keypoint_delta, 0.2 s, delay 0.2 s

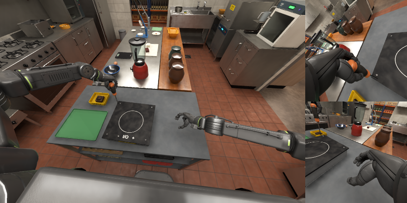R 154 549 274, -52 85 -5, -11 -1 99, 44, tips 13 11 105, 20 68 105, 6 68 105, -8 34 55, -18 33 50. L -258 462 478, -2 100 -2, -63 -3 -77, 25, tips 12 -20 104, 20 -57 106, 5 -58 106, -9 -36 47, -18 -35 43. Base. Head 6 52. Camera 722, 0 78 62, 100 0 0

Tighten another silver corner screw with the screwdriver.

R501500500499501501500501501t500500500i500500500r500500499l500500500 L502498502541500509470498498t502481494i499509498m500511496r500500500l500500500 B500500500
